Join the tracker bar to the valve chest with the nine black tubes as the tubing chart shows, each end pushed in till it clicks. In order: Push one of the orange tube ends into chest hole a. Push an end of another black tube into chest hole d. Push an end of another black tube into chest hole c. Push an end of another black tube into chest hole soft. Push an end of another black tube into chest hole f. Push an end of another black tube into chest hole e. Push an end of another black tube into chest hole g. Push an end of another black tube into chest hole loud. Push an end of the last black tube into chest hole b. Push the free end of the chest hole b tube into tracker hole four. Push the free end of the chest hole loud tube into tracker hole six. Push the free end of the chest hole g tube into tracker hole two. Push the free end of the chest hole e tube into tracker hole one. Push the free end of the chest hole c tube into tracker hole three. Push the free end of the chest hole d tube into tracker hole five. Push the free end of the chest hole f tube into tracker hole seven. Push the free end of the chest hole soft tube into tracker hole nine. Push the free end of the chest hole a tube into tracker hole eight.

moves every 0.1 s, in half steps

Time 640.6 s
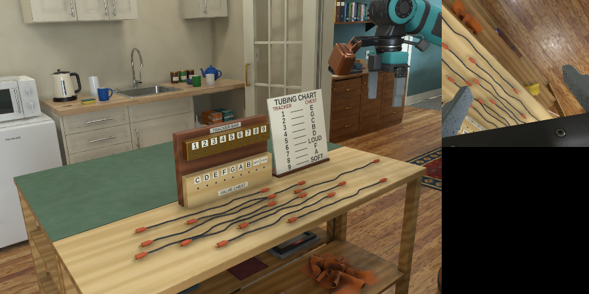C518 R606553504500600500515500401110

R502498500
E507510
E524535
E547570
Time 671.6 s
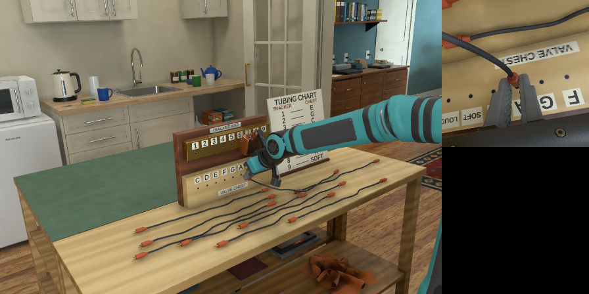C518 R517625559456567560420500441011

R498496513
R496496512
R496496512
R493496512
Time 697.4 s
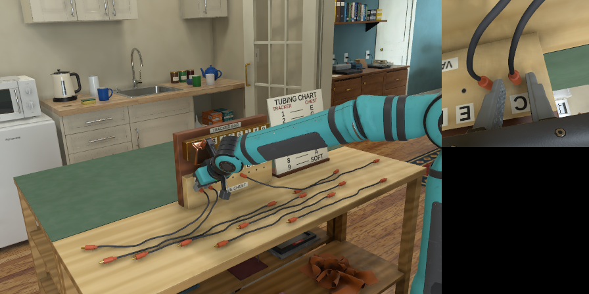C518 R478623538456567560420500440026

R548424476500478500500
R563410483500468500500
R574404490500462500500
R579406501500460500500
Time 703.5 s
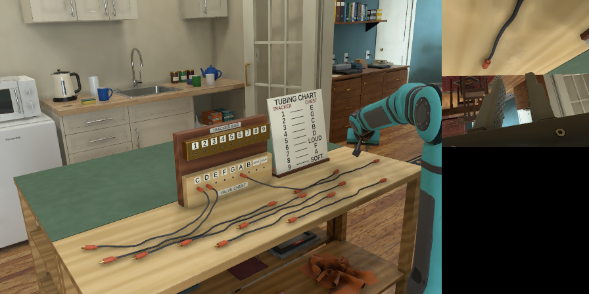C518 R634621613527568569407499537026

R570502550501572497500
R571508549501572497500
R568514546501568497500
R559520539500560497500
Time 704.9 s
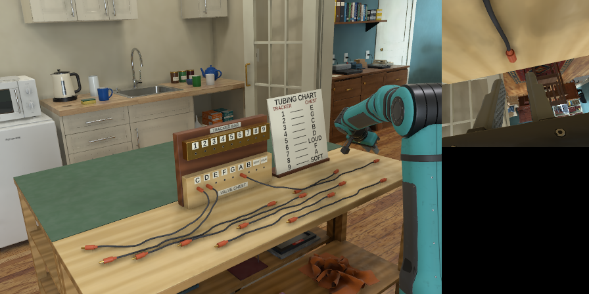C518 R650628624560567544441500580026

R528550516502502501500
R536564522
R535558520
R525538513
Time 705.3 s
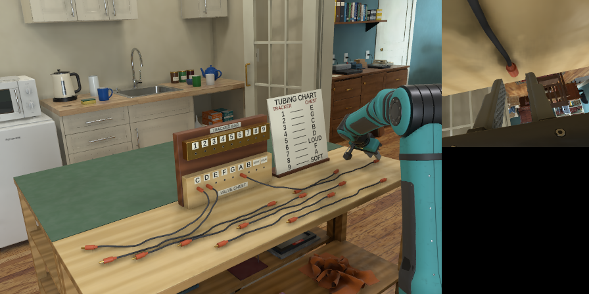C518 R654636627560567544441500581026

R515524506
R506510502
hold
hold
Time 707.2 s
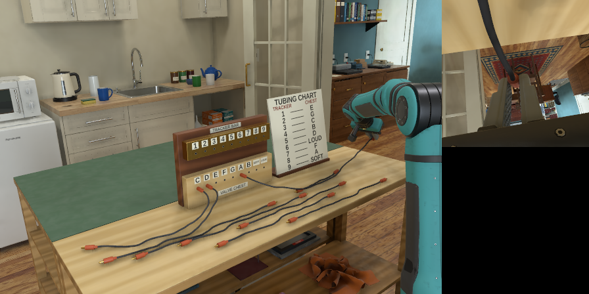C518 R651612630550566556425500566012

R437328529507430496500
R436332528508428497500
R435336521508428498500
R434340514508426498500
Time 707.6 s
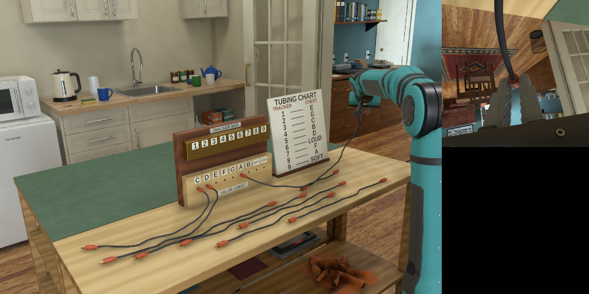C518 R641587635527563572406501535012

R431342504508426499500
R430342494509426502500
R428342484509426503500
R426338475508424503500
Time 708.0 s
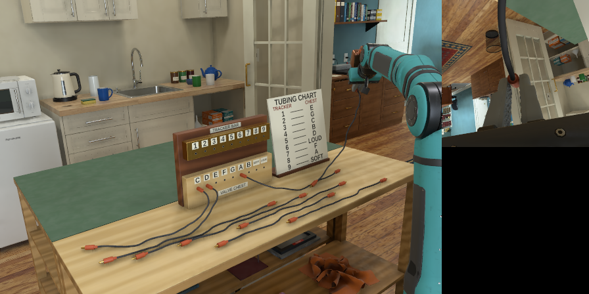C518 R631563635498561579400500498012

R425336474508426502500
R428332477508428503500
R433332489507434504500
R436336503505440504500
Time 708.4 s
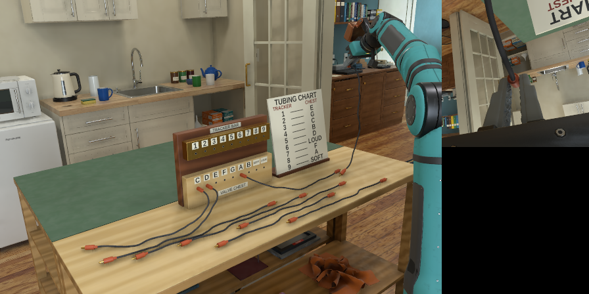C518 R621541632472558576406501465012

R429368498503452503500
R413424480501466503500
R401490452
R397546427498492499500
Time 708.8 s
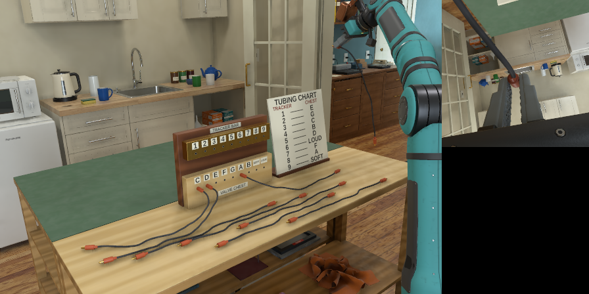C518 R607523630452557567418500442012

R403586412497496498500
R410608403495498497500
R412620400492500497500
R413622395492500497500
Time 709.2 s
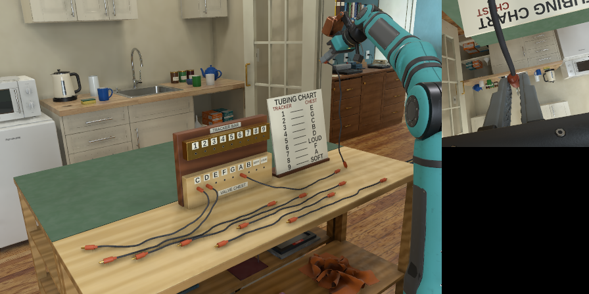C518 R592537617452558566419500441012

R414622393492500494500
R415622392492500494500
R414622391492500494500
R414622391494500495500
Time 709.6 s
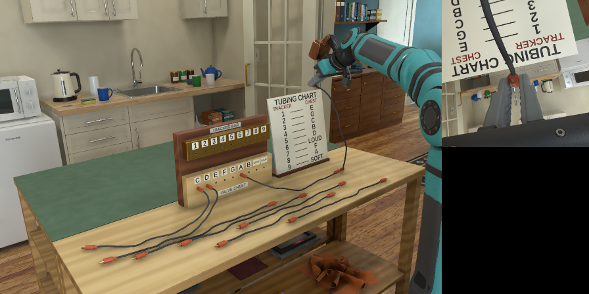C518 R578556601454562564419500442012

R414622394494498495500
R414624397494498495500
R415626399492498497500
R414628401492500497500
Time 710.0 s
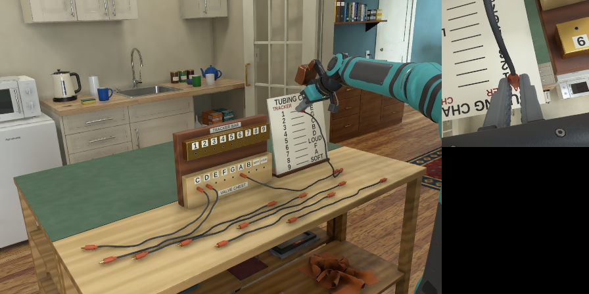C518 R565576585455565562419501441012

R413630405
R414632411
R411638421
R412642434
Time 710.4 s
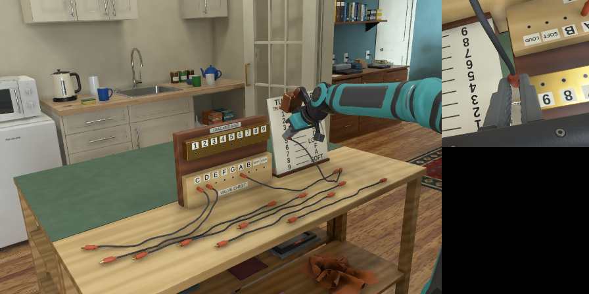C518 R553594573457566561419500442012

R412640454
R416632479
R427610502
R440582521
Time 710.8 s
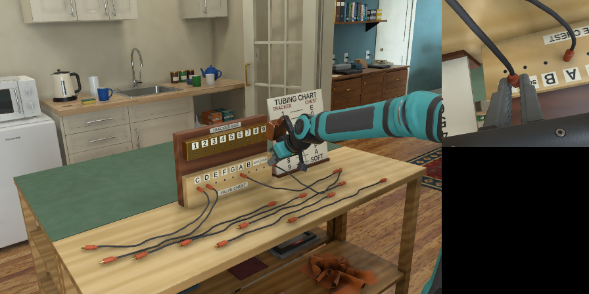C518 R537618566457567560419500442012

R457550526
R476528520
R490510510
R498502503
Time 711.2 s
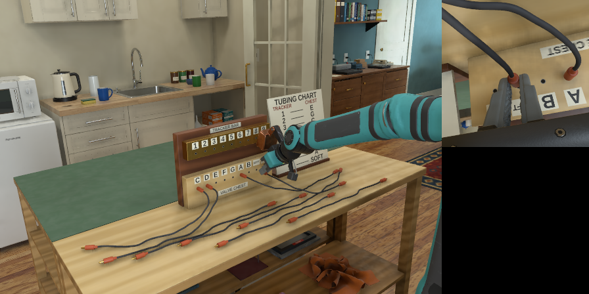C518 R532625570456567560419500441012

hold
hold
R500498500
R498496503
R494496508
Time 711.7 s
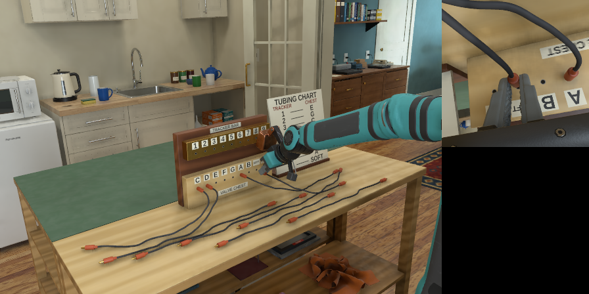C518 R531625570456567560419500441012

R493496510
R492498511
R493498513
R493498513
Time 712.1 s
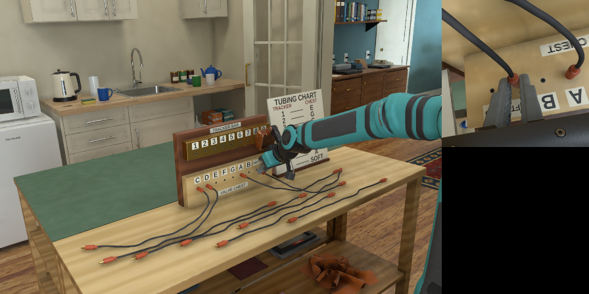C518 R530625572456567560419500441012

R493496513
R492496511
R492498511
R492498511
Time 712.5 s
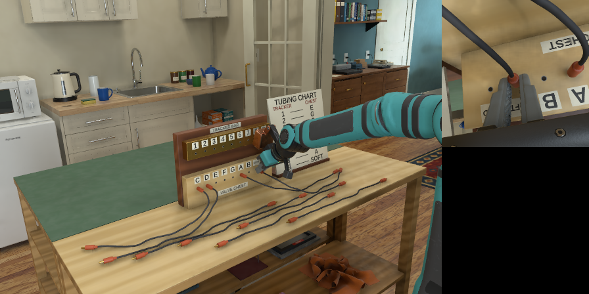C518 R529625574456567560419500441012

R491498513
R491498513
hold
R496498505
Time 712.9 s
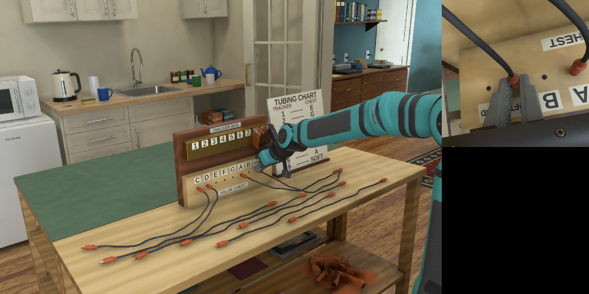C518 R528625575457567560419500441012

R499498502
R500498500
hold
hold
R501498498500500500500
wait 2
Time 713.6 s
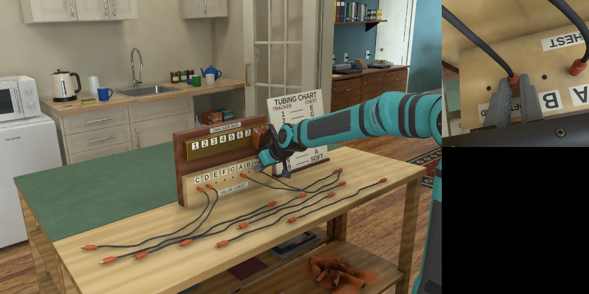C518 R528625575457567560419500441012

hold
R501496498
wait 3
R501496498500500500514
hold
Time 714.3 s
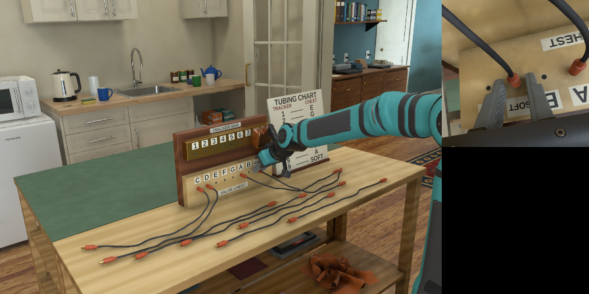C518 R528625575457567560419500441026

hold
R504498498
hold
R506490492502502501500
R512480484502504501500
R515470472502514501500
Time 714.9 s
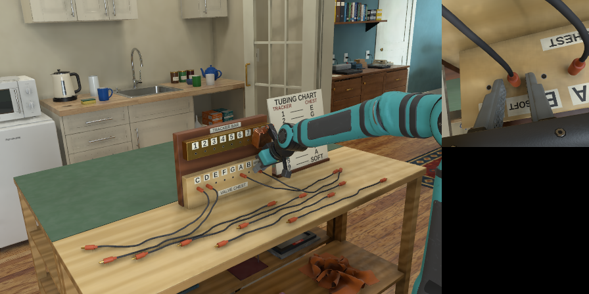C518 R528624575457567560419500442026

R520464465500526500500
R520464460500536500500
R520468458500544500500
R517470454500546500500
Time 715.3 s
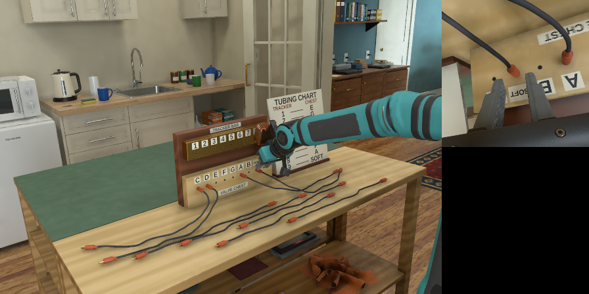C518 R531619569467567566411500455026

R513474451500552500500
R513478445500558500500
R509482438502566501500
R505488433502570501500
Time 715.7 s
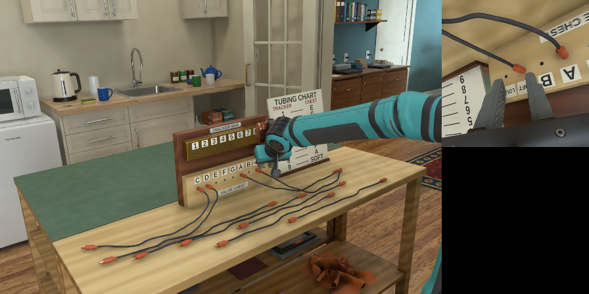C518 R533616561487568572402500483026

R502494431502574500500
R500500430502574500500
R497504430502576500500
R496508428500574500500
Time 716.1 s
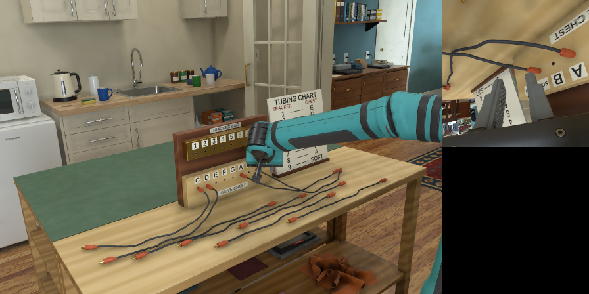C518 R532616550515567573402499521026

R493514428500576500500
R493522427497574499500
R491530430497574499500
R493540438497568499500
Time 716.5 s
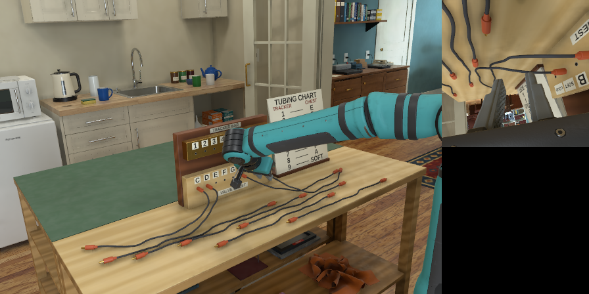C518 R531619540542567562418499557026

R495546450497562499500
R497548466499550498500
R500542480499536499500
R502532489
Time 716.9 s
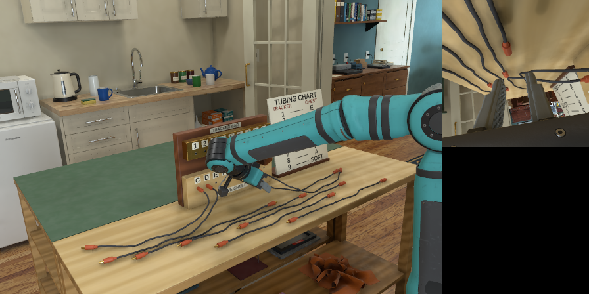C518 R530626534558566547437499578026

R502516494497510500500
hold
hold
hold
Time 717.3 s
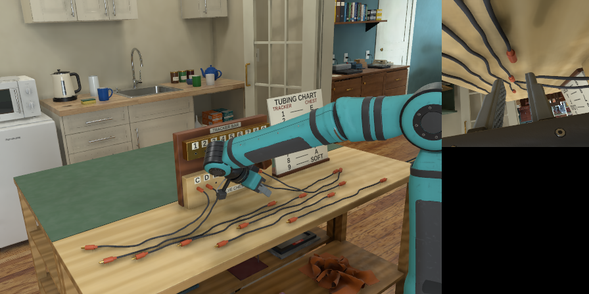C518 R530628533560567544441500581026

hold
R516524509500500500496
R530548520
R538562526
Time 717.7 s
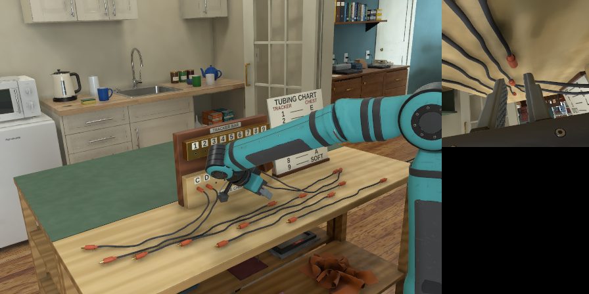C518 R532632535560567544441500581022

R535556523
R524540515
R512524507
R506512502
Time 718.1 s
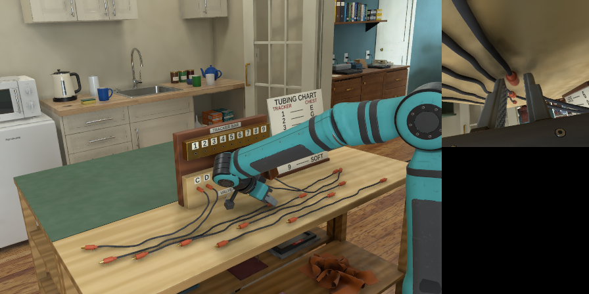C518 R536639537560567544441500581022

hold
hold
hold
hold
R502498497500500500478
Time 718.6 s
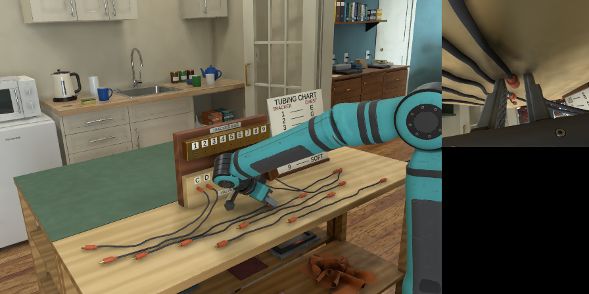C518 R536639537560567544441500581021

hold
hold
R504496498
R504492498
R504486498
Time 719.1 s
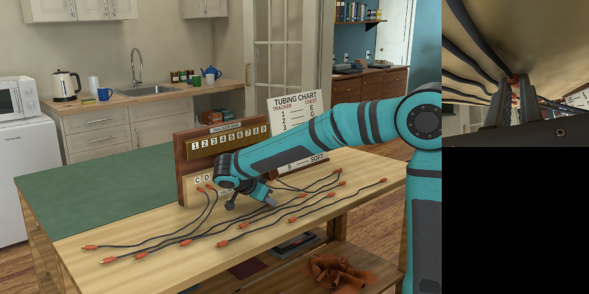C518 R536639537560567544441500581011

R502470497500494500500
R501454496500484500500
R499436492500468500500
R497424488502456501500
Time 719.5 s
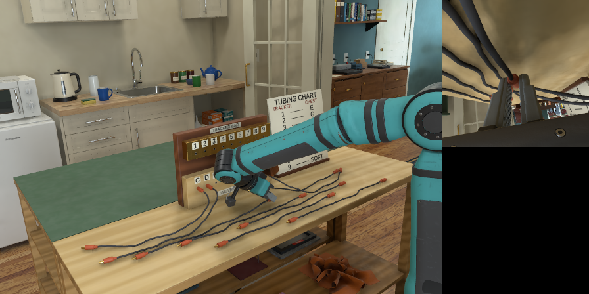C518 R536634537557567547436501577011

R492418485502444501500
R485416483501436501500
R474420483501430501500
R462426486501428502500
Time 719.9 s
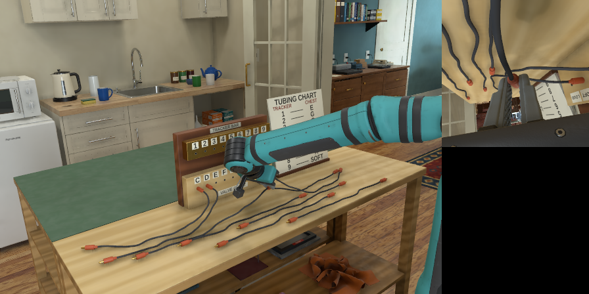C518 R534622535540567563415500553011

R450440491501428502500
R439456499500430500500
R431476510500430500500
R428492518500428500500
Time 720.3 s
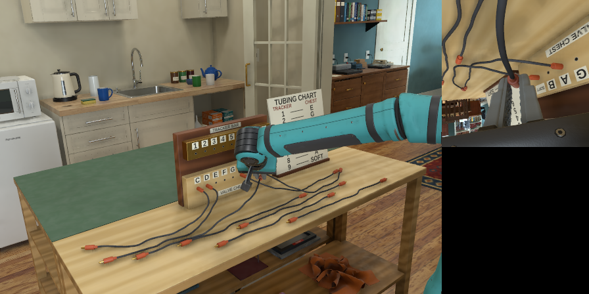C518 R525614534514567573402501518011

R428506526500428502500
R431516531500428502500
R434526538500428502500
R436534542500428502500
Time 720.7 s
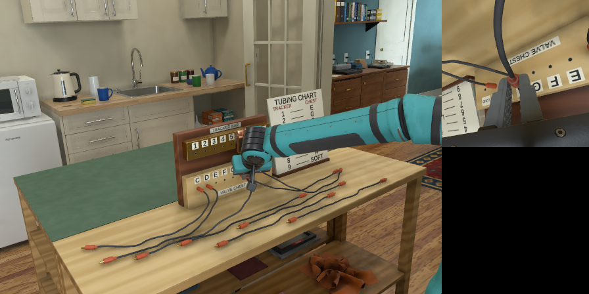C518 R514616539487567573402501481011

R442536546502432502500
R449536545501440504500
R459532542501452503500
R469528538501464503500
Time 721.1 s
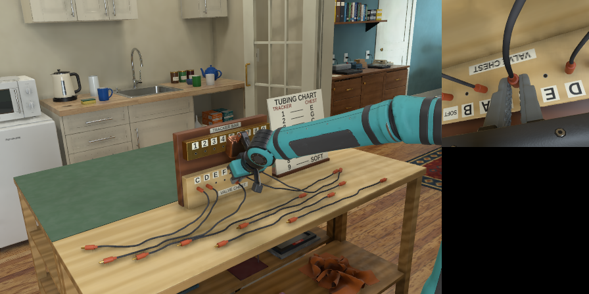C518 R505622545463567564414501449011

R482518527
R490510515501488503500
hold
hold
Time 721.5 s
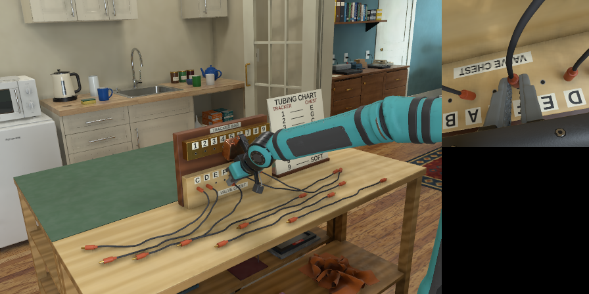C518 R503625549456567560419500441011

R503498500500500500500
R503498500
hold
hold
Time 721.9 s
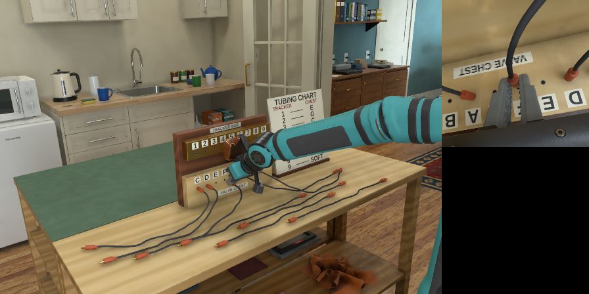C518 R503625549456567560419500441011

hold
R500496503500502500500
R497496508
R495496511500504500500
R493498513500504500500
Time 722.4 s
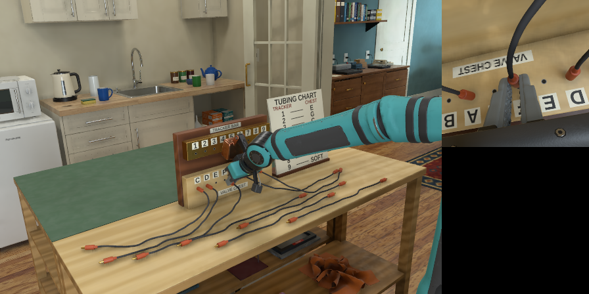C518 R502625550457567560418500442011

R493496513
R492496511
R492496511
R492498511
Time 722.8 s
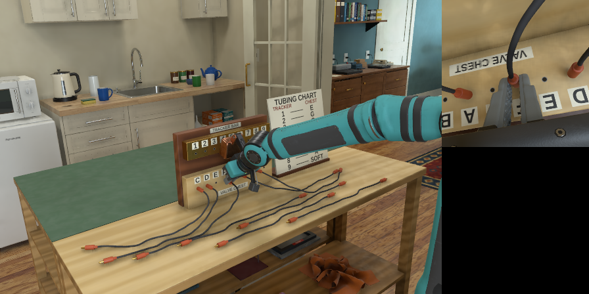C518 R500625552458567561418500443011

R492498512
R492498512
R491498513
R492498512
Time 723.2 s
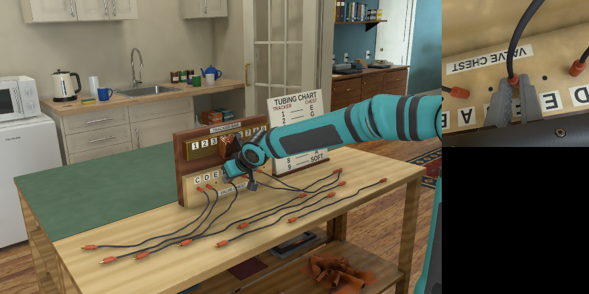C518 R499625554458567561418500443011

R492498512
hold
R501498503
R503498499
hold
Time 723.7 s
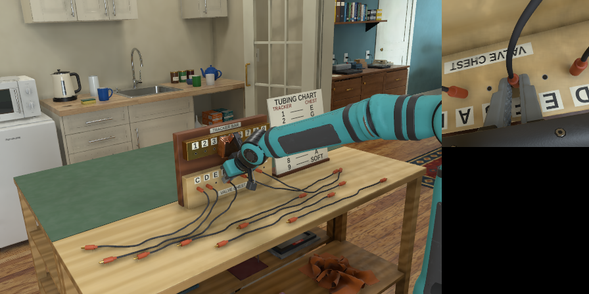C518 R499625554458567561418500443011

hold
R501498498500500500515
hold
hold
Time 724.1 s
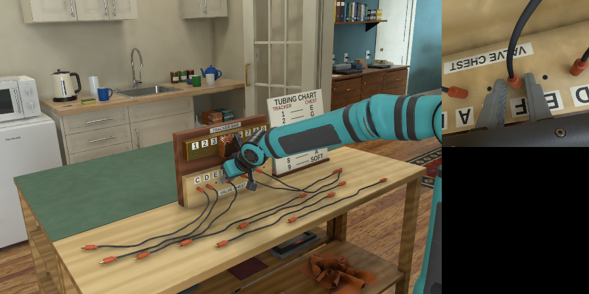C518 R499625554458567561418500443026

hold
R504496498
R508488491
R514478483500496500500
R521468470500486500500
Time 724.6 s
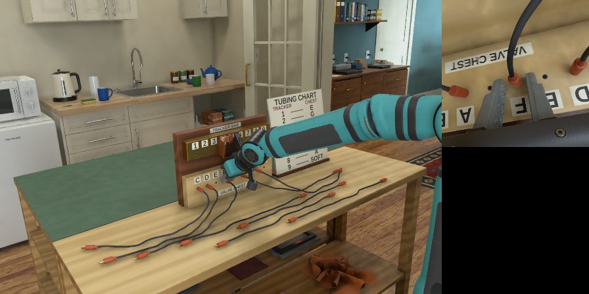C518 R499625554458567561418500443026

R526462460500472500500
R528462454500460500500
R527466450500454500500
R528470447502450501500
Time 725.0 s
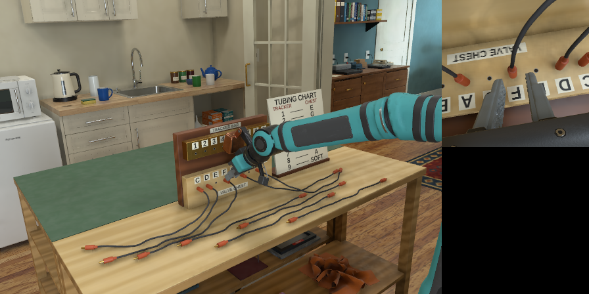C518 R503619547448568553429500430026

R525476440501444501500
R525480435500438503500
R522484430498434501500
R521488429498432501500
